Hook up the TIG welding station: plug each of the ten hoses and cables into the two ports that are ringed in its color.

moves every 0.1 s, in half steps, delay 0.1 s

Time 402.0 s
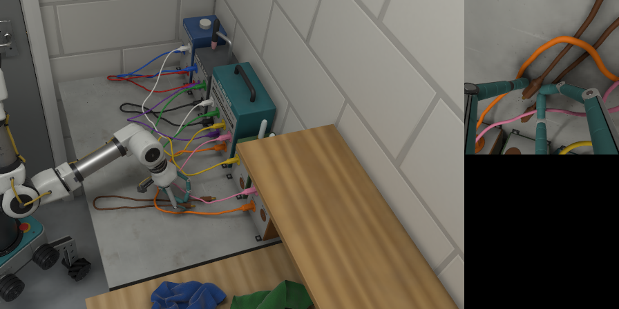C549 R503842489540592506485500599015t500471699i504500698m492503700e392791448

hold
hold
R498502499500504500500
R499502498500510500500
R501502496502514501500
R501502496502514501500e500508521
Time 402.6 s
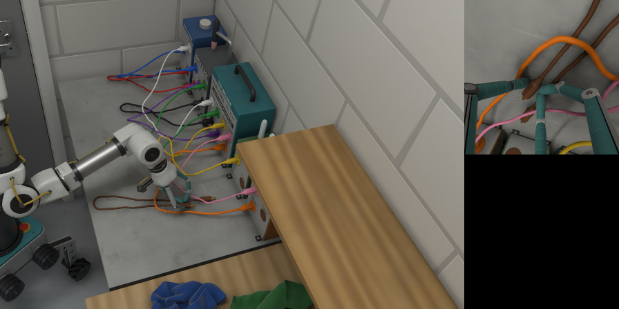C549 R503842489540591505487500599015t500471699i503500697m492503700e392791448

R501502496
R499502498500506500500
hold
hold
hold
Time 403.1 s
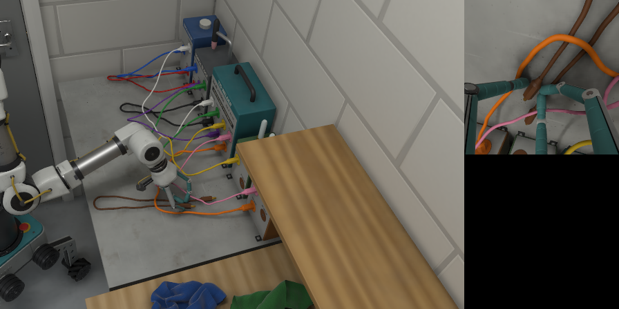C549 R503842489540591503493499600015t500471699i503501697m492504700e392792451

Rt500510502
Rt500515501
Rt500517500
Rt500520498
Rt500519497i500496500
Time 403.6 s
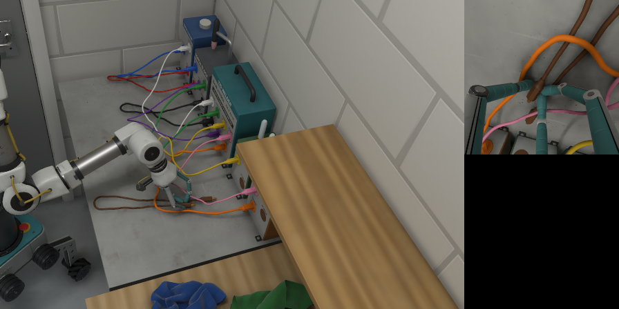C549 R503842488540591503494500600011t500480702i504504698m492506700e392792451

Ri500493499m501496498
Rt500514496i499490498m501492497
Ri499489498m502489497
Rm502486496
hold
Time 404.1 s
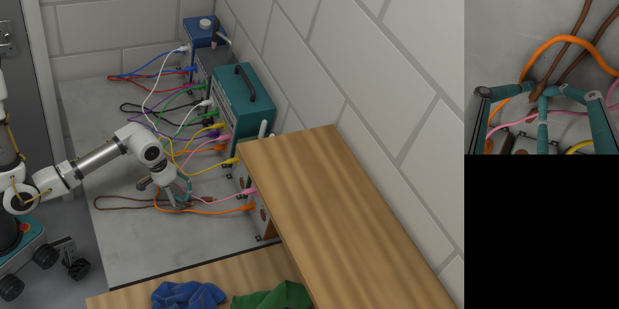C549 R503842488541591503493500600011t500482702i504506699m492507699e392792451

hold
R498504501m502497501
Rm504496501
Rm505495501
Rm506492499
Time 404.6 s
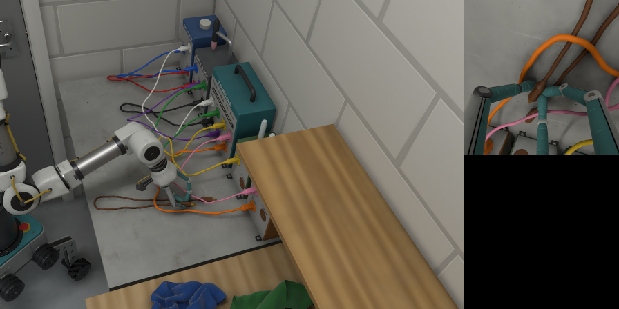C549 R503842488541591503493500600011t500482702i503506699m492507701e392792451

R492498500m506489497
R482488497m505487494
R471478491
R464470489
R469466493
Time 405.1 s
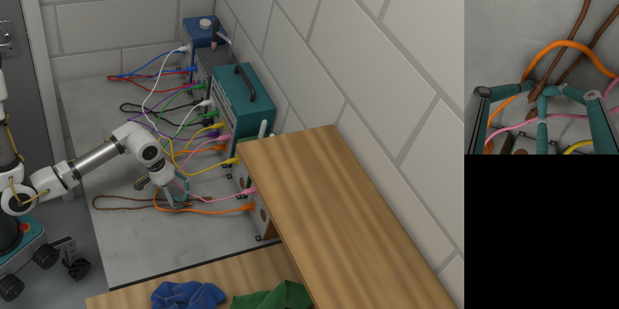C549 R501840488540592503493500600010t500481703i504505699m493506700e390793450

R478470496
hold
R494488498
hold
hold
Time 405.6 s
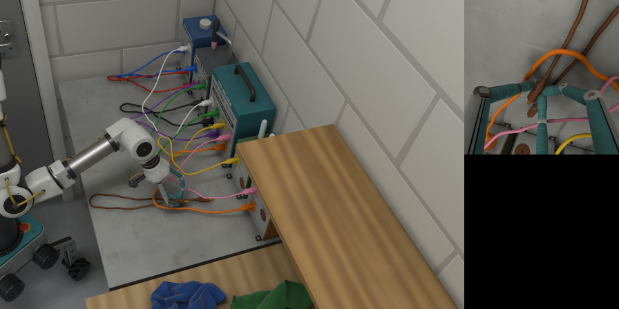C549 R498836487540592503493500600010t500481703i504505699m493506700e388792448

hold
R498486501t500509497i502498501m500499500
R496478501i499496501
R496478501
Rt500519493i488488493m514488493
R498492499t500531488i474479483m529479484
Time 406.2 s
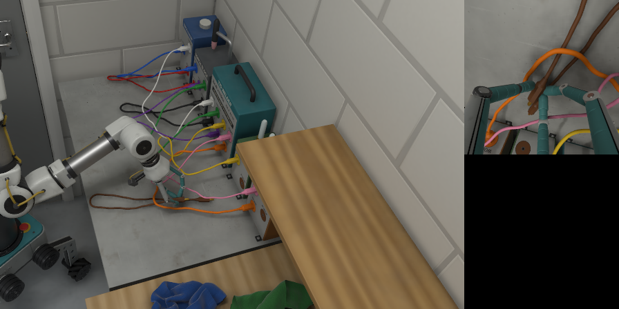C549 R498834487540592503493500600012t500482702i504507700m492508700e388792448

Rt500540482i463473474m540473475
Rt500540482i465474476m538474476
hold
hold
R504476495499498502500
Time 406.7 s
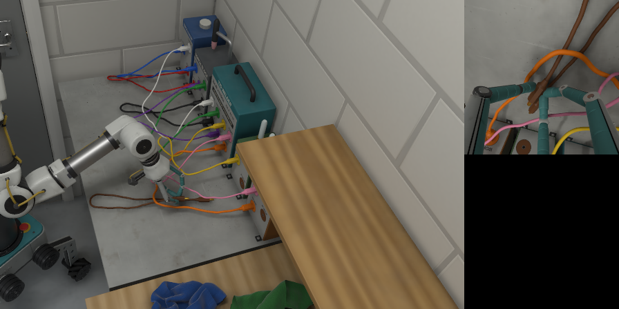C549 R498833487540592503493500600009t500484701i501507698m494507699e389792448

R510452488499496502500
R519418479499494502500e550484488
R528396469499490504500e564476482
R535380460499488504500e580468478
R544376453498486506500e589460475
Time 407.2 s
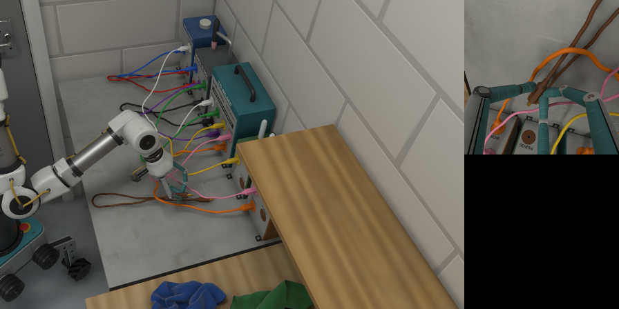C549 R500824484539592504491500600009t500485701i501507698m494507699e394790446

R556388440498480508500e595452468
R569406425497474510500t500538483i467472477
R581440412497468511500
R590472404496466513500
R586514409497472511500
